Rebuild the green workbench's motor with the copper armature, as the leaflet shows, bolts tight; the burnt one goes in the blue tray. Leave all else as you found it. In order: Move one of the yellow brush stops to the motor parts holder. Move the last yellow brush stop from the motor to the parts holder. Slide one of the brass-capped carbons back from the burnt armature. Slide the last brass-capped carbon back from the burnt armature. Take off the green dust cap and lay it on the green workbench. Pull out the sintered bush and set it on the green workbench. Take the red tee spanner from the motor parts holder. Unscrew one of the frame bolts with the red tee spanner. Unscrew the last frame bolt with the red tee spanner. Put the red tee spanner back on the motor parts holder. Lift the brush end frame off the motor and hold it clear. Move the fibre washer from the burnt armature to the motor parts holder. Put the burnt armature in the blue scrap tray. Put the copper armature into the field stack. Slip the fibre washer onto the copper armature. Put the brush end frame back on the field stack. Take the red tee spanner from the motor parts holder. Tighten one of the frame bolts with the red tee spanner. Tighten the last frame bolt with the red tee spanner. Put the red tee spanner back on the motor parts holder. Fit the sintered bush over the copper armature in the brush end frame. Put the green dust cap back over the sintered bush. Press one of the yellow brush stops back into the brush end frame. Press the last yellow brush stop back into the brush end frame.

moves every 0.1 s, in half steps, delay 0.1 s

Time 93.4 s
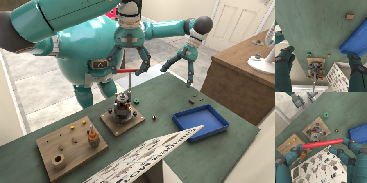C540 R496575360503600500600497507075t500449645i512557646m488526645e426542343 L549602396467590473563500422126t500575645i512426647m488426647e581572482

R500500500t500497500i500503500m500504500
Rt500496500i500504500m500505500
Rt500489500i500511500m500522501
Rm500530501
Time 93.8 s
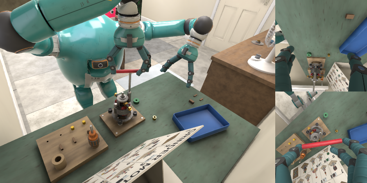C540 R497575360503600500600497507083t500445645i512560646m488531645e426542343 L549602396467590473563500422126t500575645i512426647m488426647e581572482

Rt500494500i500505500m500527501
Rt500499500i500498500
Ri500495501
Ri500494500
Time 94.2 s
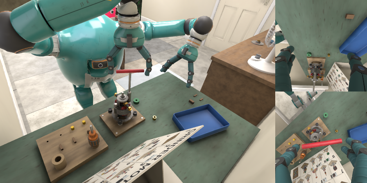C540 R497575360503600501600497507108t500438645i512567646m488559647e426542343 L549602396467590473563500422126t500575645i512426647m488426647e581572482

R501500496i500495500m500501500
R509502480499498504500m500501500e506492506
R521502463500498506500e516486514
R546500469e544492521
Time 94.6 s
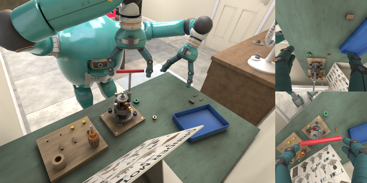C540 R498575357501600500600499508106t500437645i512561646m488561647e427541344 L549602396467590473563500422126t500575645i512426647m488426647e581572482

R569500483e566500529
R587500500e583500543
R592500514
R576500524
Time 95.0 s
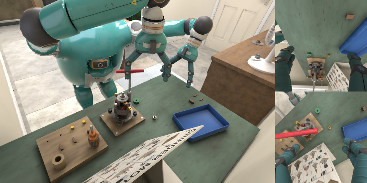C540 R514575355500600501600500508106t500437645i512561646m488561647e440540350 L549602396467591473563500422126t500575645i512426647m488426647e581572482

R553500524498500499500
R527500513
hold
hold
